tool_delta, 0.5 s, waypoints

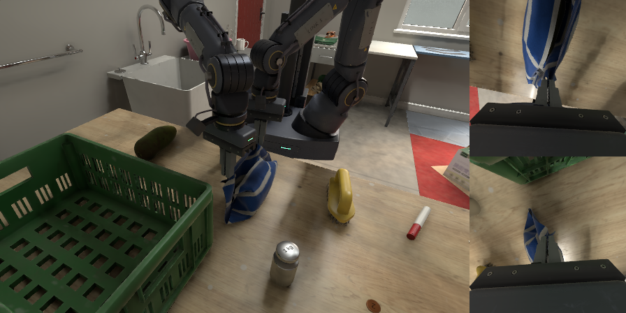R 0 366 481, 0 100 -1, -77 1 64, 3. L 85 368 634, 0 100 0, -96 0 29, 2. Base. Camera 480, 2 56 83, 100 -4 0

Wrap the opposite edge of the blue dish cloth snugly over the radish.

R489451513500500433502 L511453513500499568498 B500500500
